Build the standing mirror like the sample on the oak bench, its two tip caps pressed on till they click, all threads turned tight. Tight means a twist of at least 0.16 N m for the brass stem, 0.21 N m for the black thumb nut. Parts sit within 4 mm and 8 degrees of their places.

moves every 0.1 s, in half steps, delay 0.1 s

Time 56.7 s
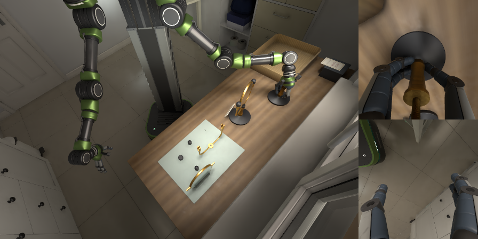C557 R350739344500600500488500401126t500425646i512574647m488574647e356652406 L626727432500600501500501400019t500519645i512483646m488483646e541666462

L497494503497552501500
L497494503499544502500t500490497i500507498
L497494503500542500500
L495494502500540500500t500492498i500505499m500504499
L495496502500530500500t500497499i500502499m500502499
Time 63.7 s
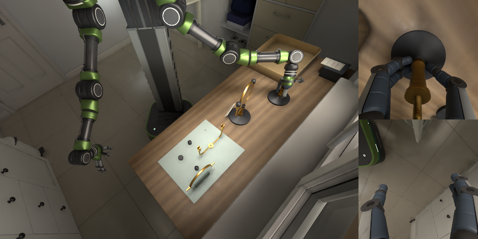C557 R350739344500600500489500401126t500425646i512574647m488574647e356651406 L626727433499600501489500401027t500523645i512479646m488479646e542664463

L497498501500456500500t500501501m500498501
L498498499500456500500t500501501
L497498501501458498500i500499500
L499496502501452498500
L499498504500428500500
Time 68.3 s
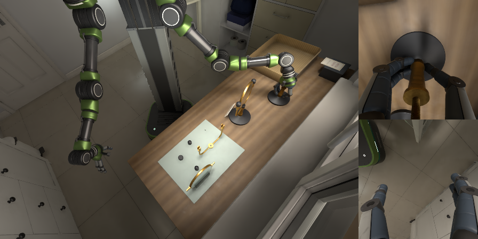C557 R350739344500600500488500401126t500425646i512574647m488574647e356652406 L627727432500600502534501406019t500519644i512483645m488482645e535671462

L497496503497630501500
L495496502497622501500t500490497i500507498m500507498
L495496502497592501500t500493499i500505499m500505499
Lt500496499i500503499m500503499
L497498501500482500500t500498499i500501499m500501499
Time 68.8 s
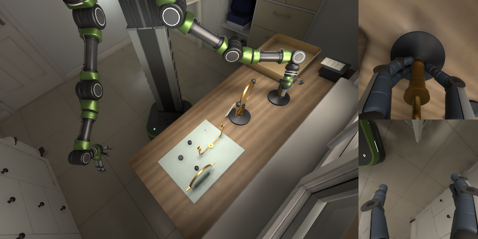C557 R350739344500600500488500401126t500425646i512574647m488574647e356651406 L626727432501600500459500409020t500520644i512483646m488482646e549656461

L499498502500422500500t500500499i500500499m500500499
L499498502500384500500t500502500i500498500m500498500
L497496503498370499500
L499496502498368499500t500501500
L499498502498368499500t500499499
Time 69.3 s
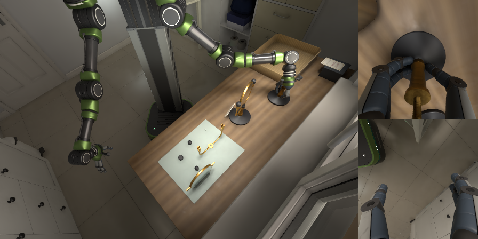C557 R350739344500600500488500401126t500425646i512574647m488574647e356652406 L626727433500600501532501405024t500522644i512481646m488480645e536670463

L499498502500368500500
L499498502501374498500t500503501i500498501m500498501
L498498499499406497500t500499501i500501500m500501501
L500496500499444497500t500494499i500505499m500504499
L500498500499480497500t500488496i500509497m500509497
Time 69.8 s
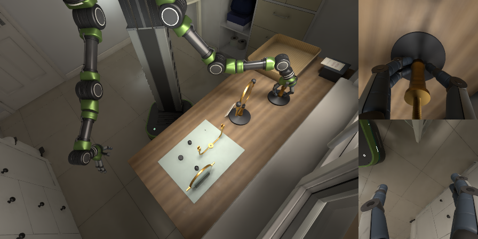C557 R350739344500600500489500401126t500425646i512574647m488574647e356652406 L627727433500600500590500457023t500521645i512482646m488481646e527677460

L499498502500508500500t500487496i500511497m500510497
L497498501500550500500
L497498501500590500500i500510497m500510497
L497498501500616500500t500489496
L497498501500626500500t500488496
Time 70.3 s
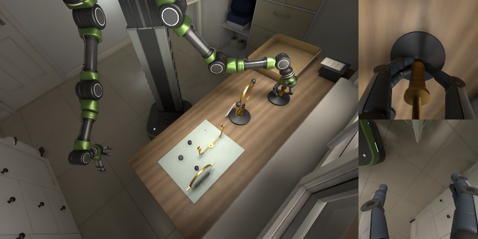C557 R350739344500600500488500401126t500425646i512574647m488574647e356652406 L627727433500600501567501425019t500519644i512484646m488483645e530675462

L497498501498628499500
L497498501497628501500
L497496501497628501500
L495496502497622501500t500491497i500507498m500507498
L495496502497592501500t500497499i500502499m500502499
